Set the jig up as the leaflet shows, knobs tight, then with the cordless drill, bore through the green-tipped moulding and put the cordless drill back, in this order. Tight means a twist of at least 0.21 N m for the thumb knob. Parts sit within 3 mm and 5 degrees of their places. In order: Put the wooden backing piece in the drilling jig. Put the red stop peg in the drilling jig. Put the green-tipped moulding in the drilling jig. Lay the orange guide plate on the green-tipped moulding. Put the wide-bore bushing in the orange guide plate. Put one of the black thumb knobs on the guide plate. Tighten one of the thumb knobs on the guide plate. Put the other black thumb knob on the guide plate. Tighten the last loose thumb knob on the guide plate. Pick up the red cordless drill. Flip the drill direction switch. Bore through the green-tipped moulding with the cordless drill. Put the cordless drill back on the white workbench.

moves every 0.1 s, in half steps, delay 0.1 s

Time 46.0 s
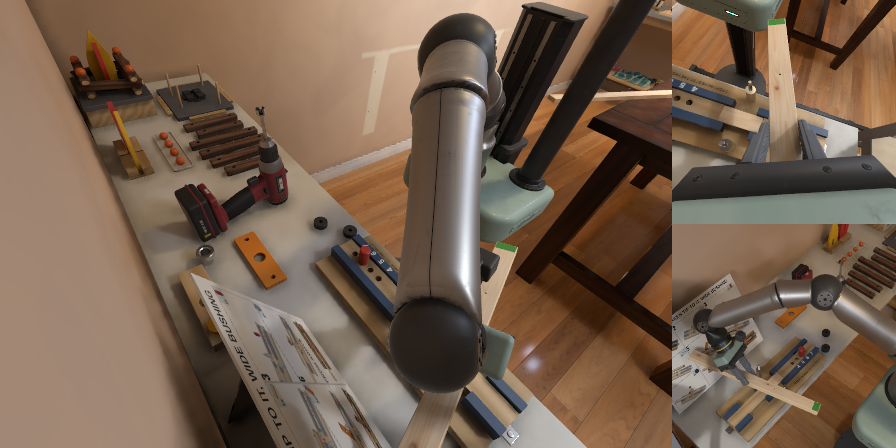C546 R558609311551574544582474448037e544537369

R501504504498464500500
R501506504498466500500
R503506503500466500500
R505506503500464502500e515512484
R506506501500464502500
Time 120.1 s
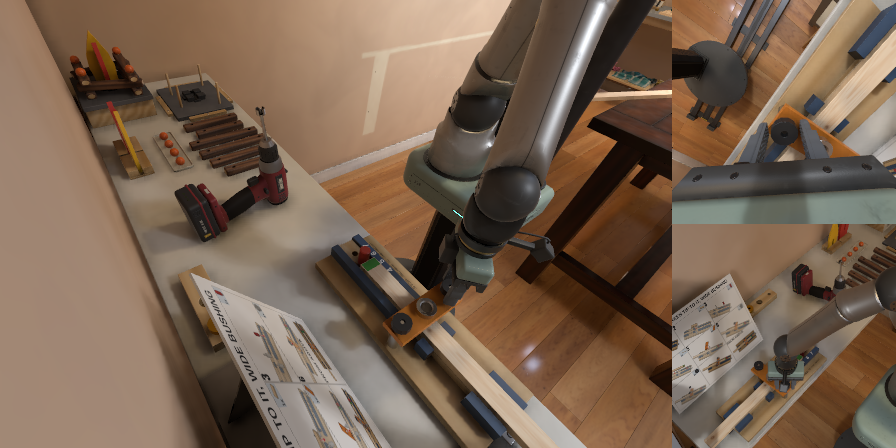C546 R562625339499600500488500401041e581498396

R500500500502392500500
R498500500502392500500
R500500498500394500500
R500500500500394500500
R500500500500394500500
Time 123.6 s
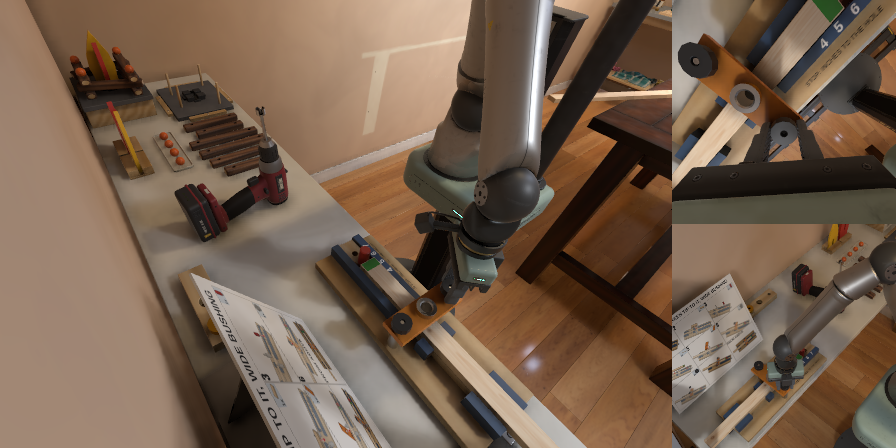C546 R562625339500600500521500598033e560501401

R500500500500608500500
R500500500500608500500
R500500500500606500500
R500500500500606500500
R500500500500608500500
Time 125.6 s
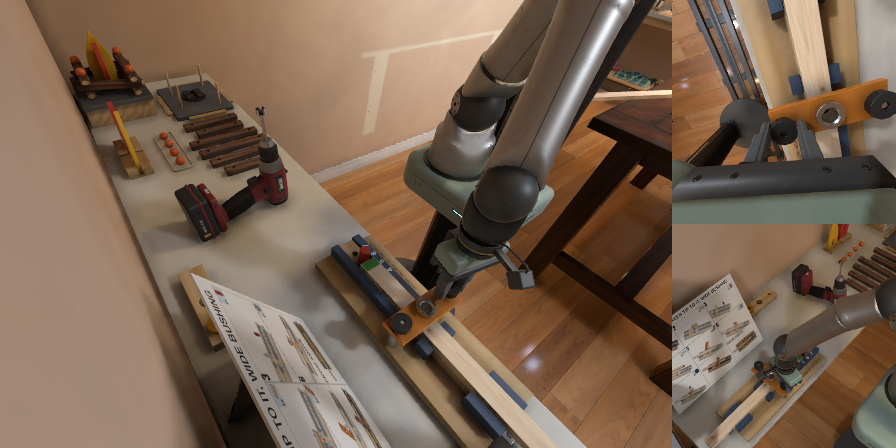C546 R562625339500600500405500468033e589499393

R500500500500588500500
R500500500500560500500e528508489
R500500500500526500500
hold
hold
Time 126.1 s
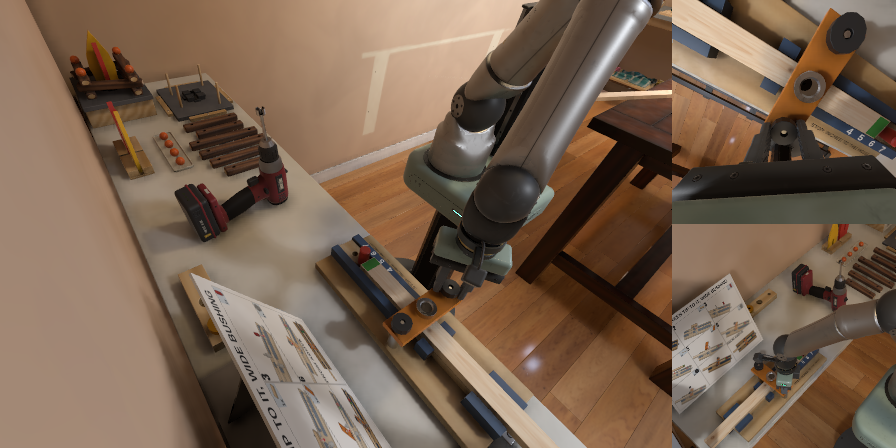C546 R562625339500600500406500533033e596501391

R500500500500500500510
R500500500500500500508
hold
hold
R500500500500494500500
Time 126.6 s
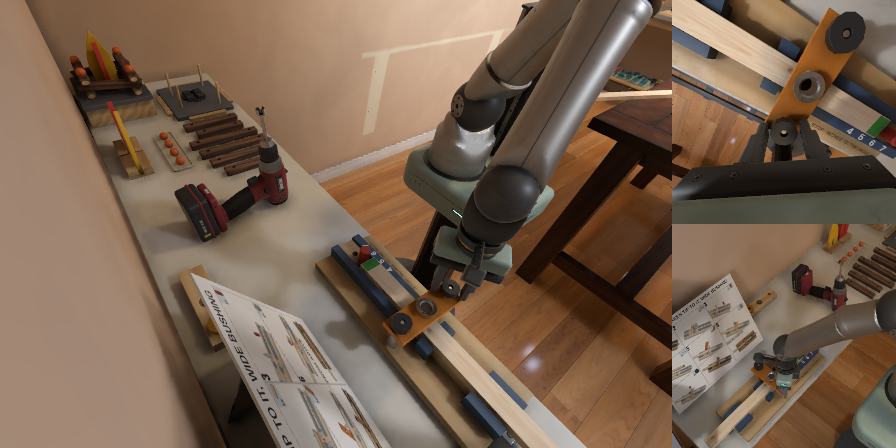C546 R562625339500600500406500534041e596501391

R500500500500470500500
R500500500500442500500
R500500500500416500500
R500500500500400500500
R498500500500396500500
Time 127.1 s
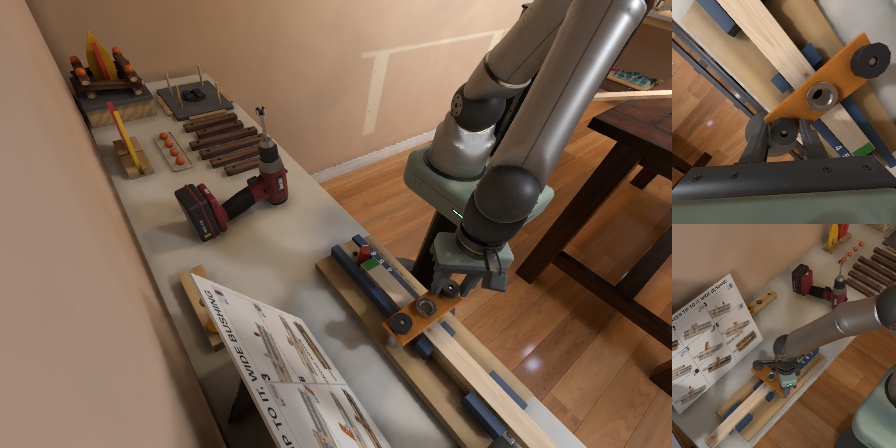C546 R562625339500600500400500492041e593500392

R500500500500394500500
R500500500500392500500
R500500500500392500500
R500500500500394500500
R500500500500394500500
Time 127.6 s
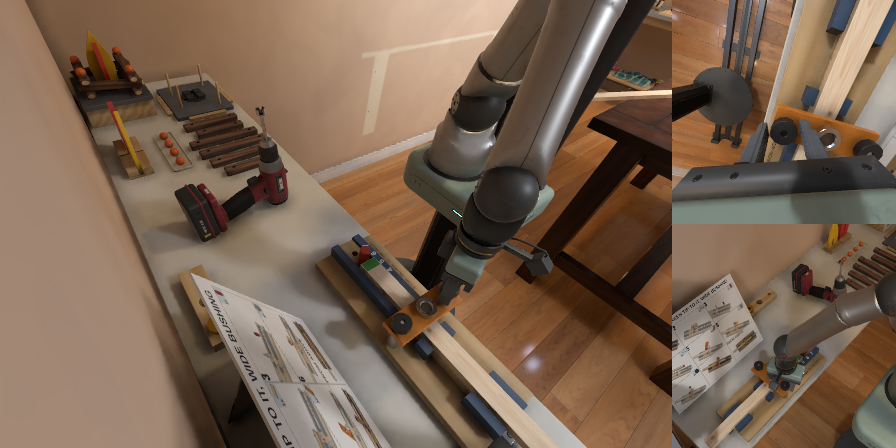C546 R562625339500600500456499410041e585499394

R500500500500394500500
R500500500502394500500
R500500500502392500500
R500500500500392500500
R500500500500394500500
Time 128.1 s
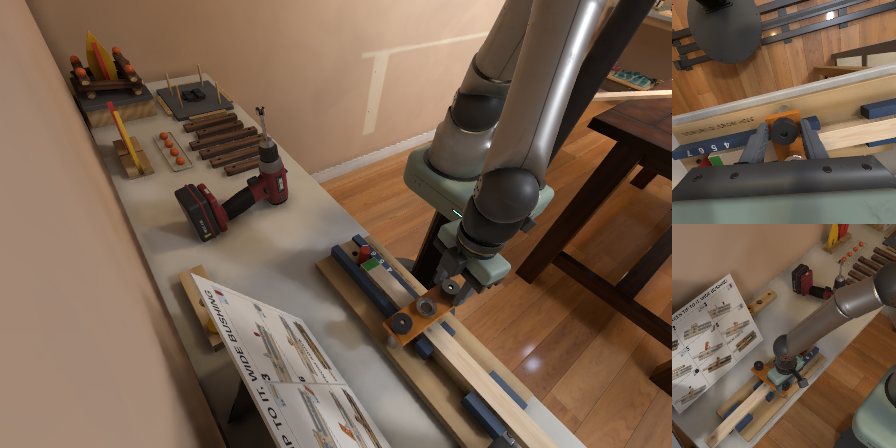C546 R562625339500600500555500417041e578499396

R500500500500394500500
R500500500500394500500
R500500500500394500500
R500500500500392500500
R500500500500392500500
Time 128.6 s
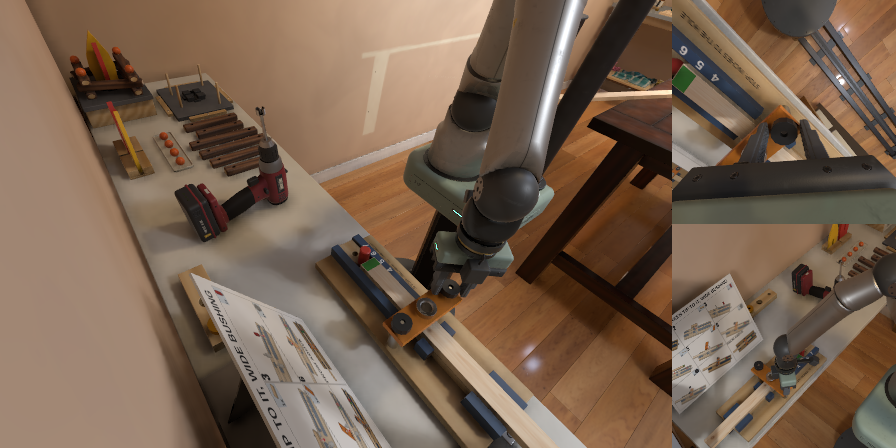C546 R562625339500600500600500506041e571499398

R500500502502394500500
R500500500502394500500
R500500498500394500500
R500500500500394500500
R500502502500392500500
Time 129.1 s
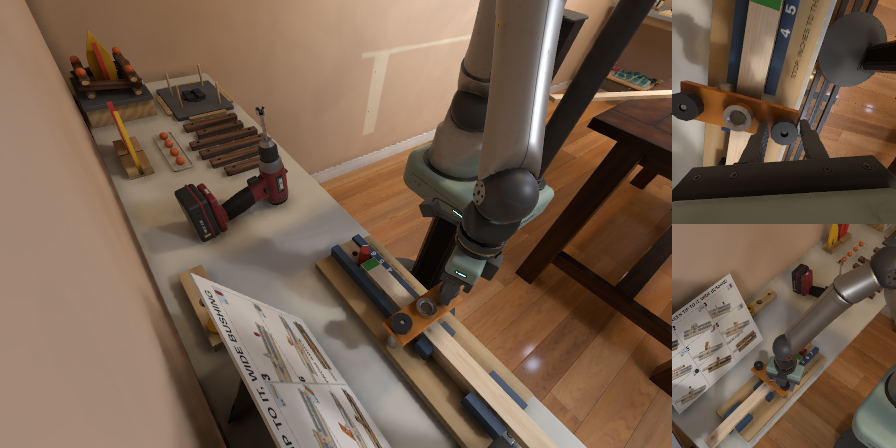C546 R562625339500600500546500589041e563500400

R500502500500392500500
R500500500500394500500
R500500500500396500500
R500500500500410500500
R500500500500430498500
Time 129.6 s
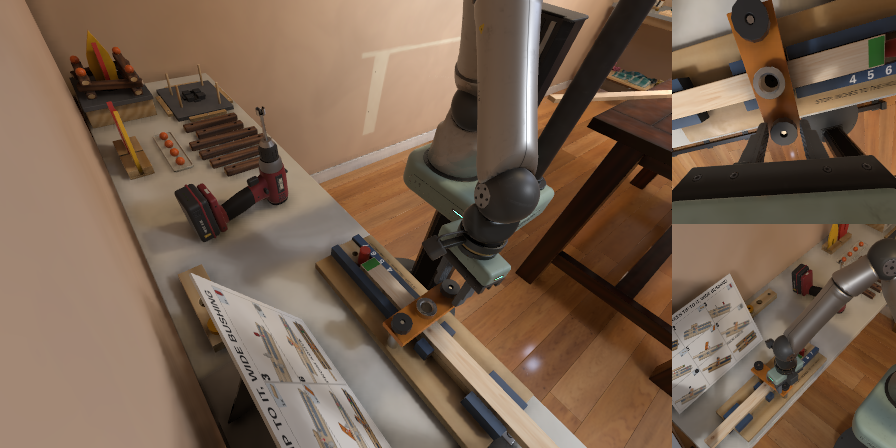C546 R562625339499600500446499584041e554503402

R500500500500460498500
R500500500500488500500
hold
R500500500500502500482
hold
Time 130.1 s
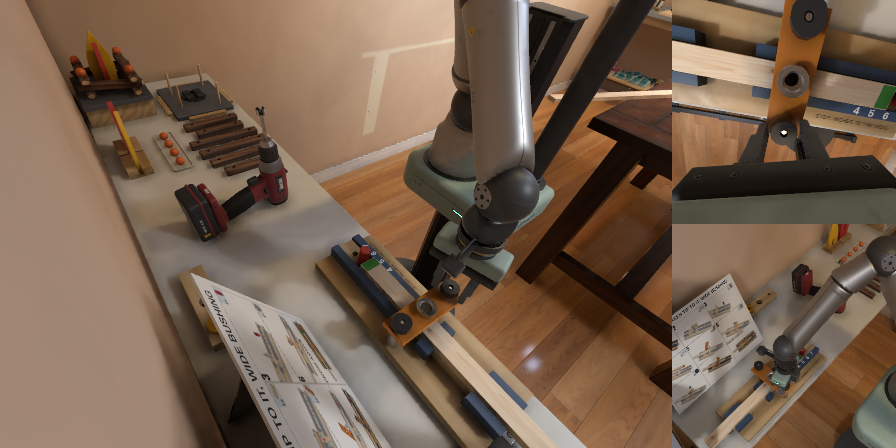C546 R562625339500600500421500562041e550504403

R500500500500500500500
hold
R500500500500506500500
R500500500500532500500
R500500500500562500500
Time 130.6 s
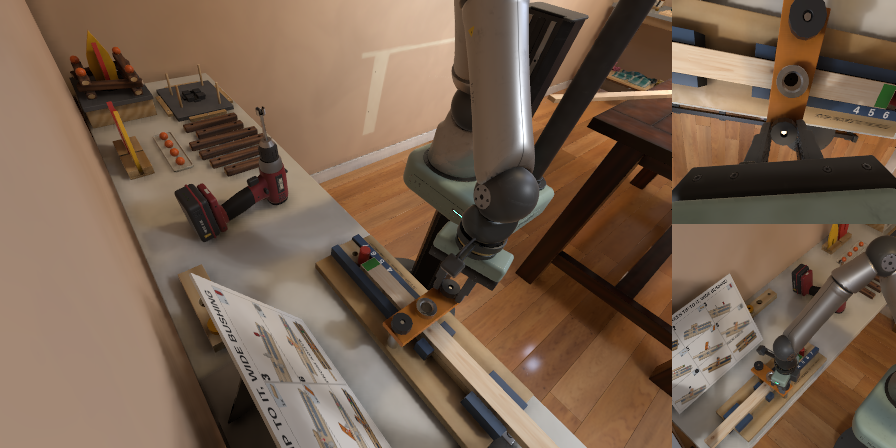C546 R562625339500600500423500563032e550504403

R500500500500588500500
R500500500500602500500
R500500500500606500500
R500500500500606500500
R500500500500606500500
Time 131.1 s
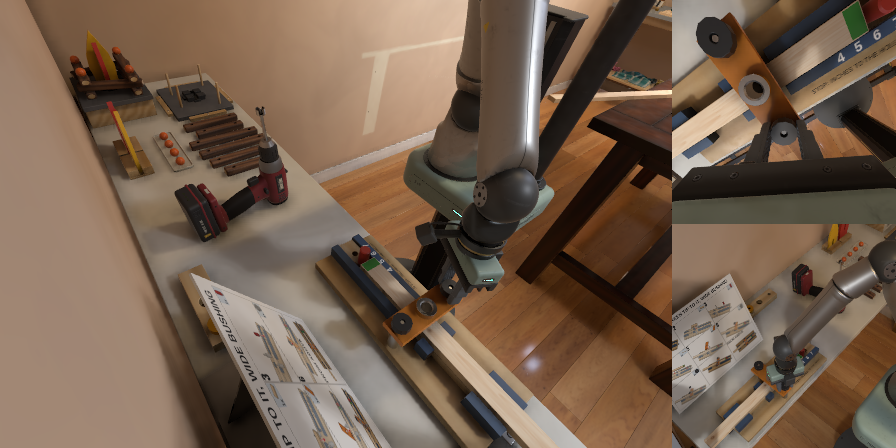C546 R562625339500600500496500600032e559501401

R500500500500606500500
R500500500500608500500
R500500500500608500500
R500500500500606500500
R500500500500606500500
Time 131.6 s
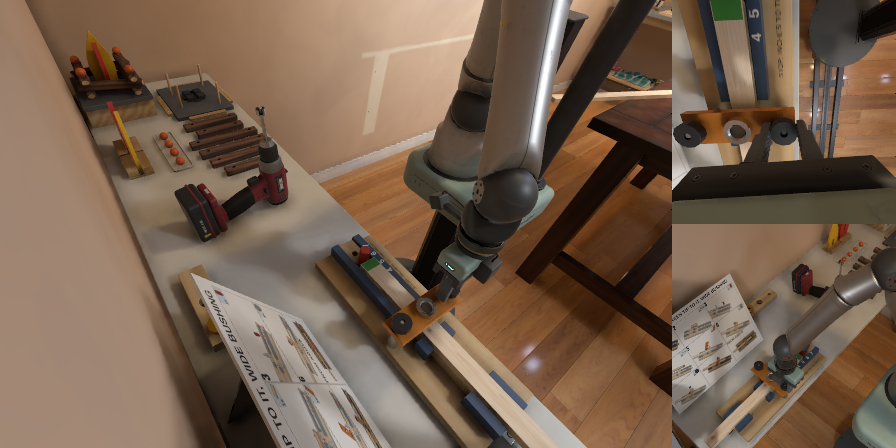C546 R562625339500600500584500554032e567499399

R500500500500608500500
R500500500500608500500
R500500500500606500500
R500500500500606500500
R500500500500606500500
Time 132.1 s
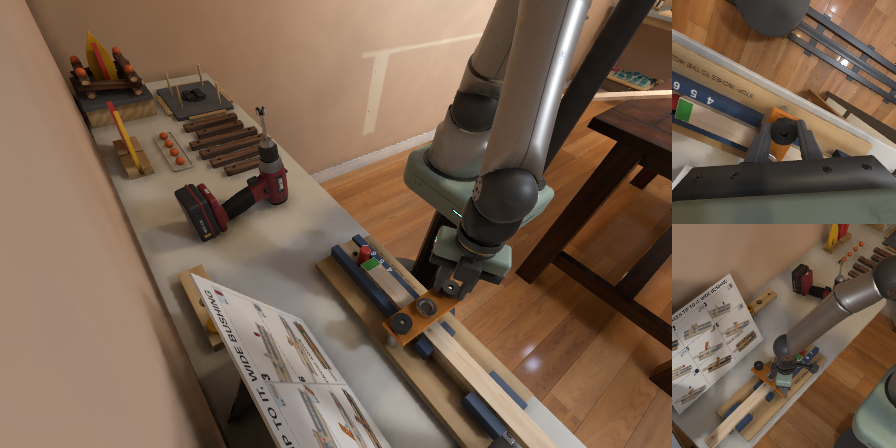C546 R562626339500600500589500455032e574499397

R500500500500608500500
R500500500500608500500
R500500500500608500500
R500500500500606500500
R500500500500606500500
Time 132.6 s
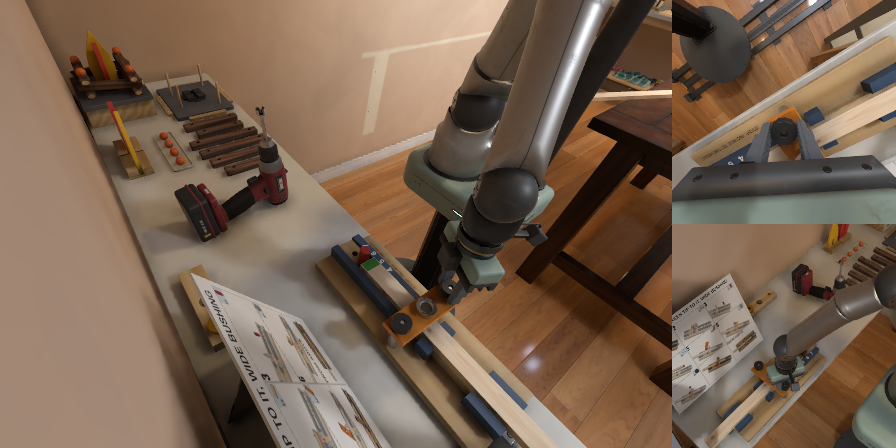C546 R562626339500600500506500400032e581499395

R500500500500608500500
R500500500500608500500
R500500500500606500500
R500500500500606500500
R500500500500608500500
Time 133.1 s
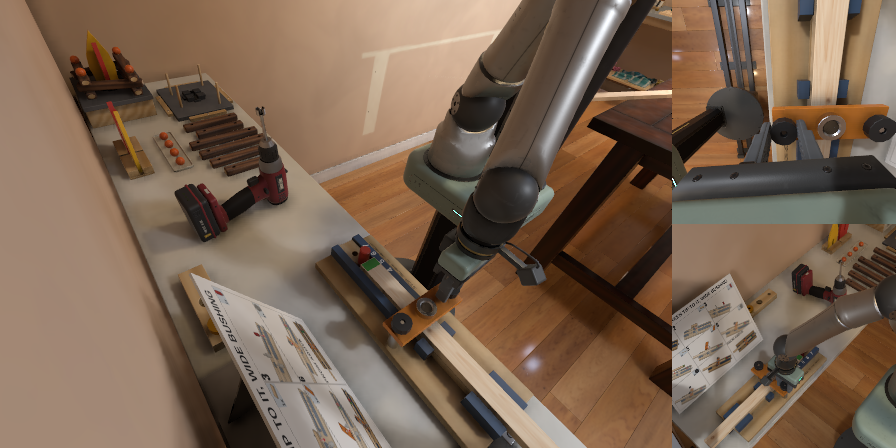C546 R562626339500600500417500444032e588499393

R500500500500606500500
R500500500500592500500
R500500500500574500500e534510488
R500500500500544500500
hold
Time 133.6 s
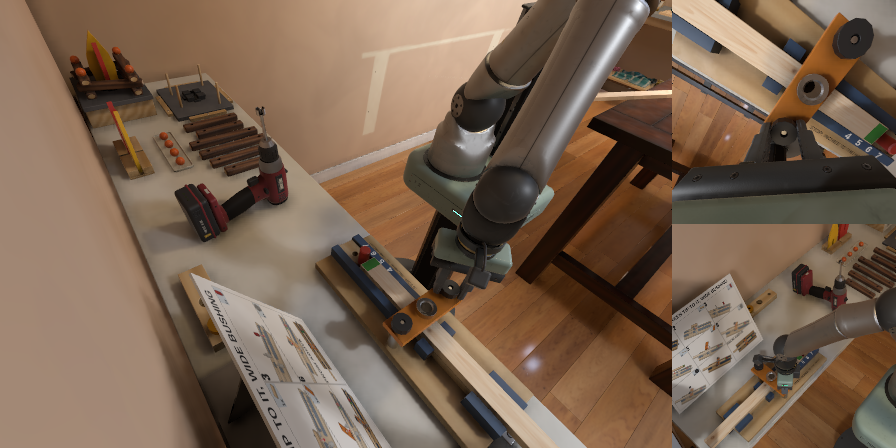C546 R562626339500600500405500532032e597501391

hold
R500500500500500500510
R500500500500500500509
hold
hold
